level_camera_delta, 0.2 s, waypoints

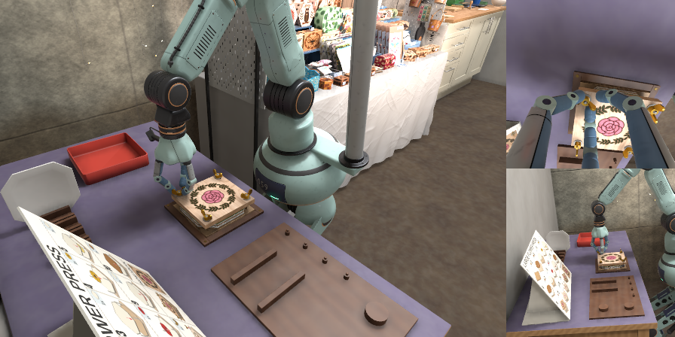R -177 494 673, 0 100 0, 93 0 36, 20, tips 0 -19 147, 15 9 146, -16 8 147. Base. Camera 560, 1 54 84, 100 -1 0

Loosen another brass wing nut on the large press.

R498500500500476500499t500500500i500500500m502499500 B500500500
